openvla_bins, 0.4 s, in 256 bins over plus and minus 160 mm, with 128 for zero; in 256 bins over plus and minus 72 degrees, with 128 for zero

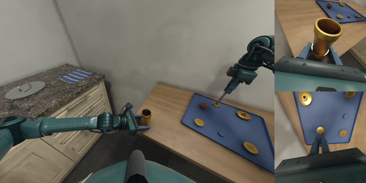R 460 -6 463, 0 78 62, -48 55 -69, 9. L 40 164 488, 81 20 56, 36 59 -72, 57. Base. Camera 453, 0 -78 -63

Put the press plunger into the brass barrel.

65 120 107 128 78 88 1 128 128 128 128 128 128 110 128 128 128
